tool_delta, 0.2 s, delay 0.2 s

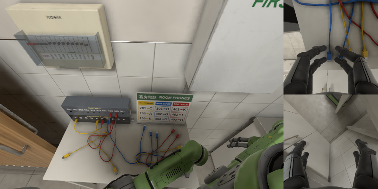R 533 674 191, 0 100 0, -72 0 69, 126, tips 18 -74 147, 18 74 147, -18 74 147, -18 -74 147. L 213 774 151, 0 100 0, 11 0 99, 21, tips 18 19 147, 18 -18 147, -18 -18 146, -18 19 147. Base. Camera 1654, 0 75 66, 100 0 0

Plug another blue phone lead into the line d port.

R500500500 L499499522500500500499t500500500i500500500m500500500r500500500
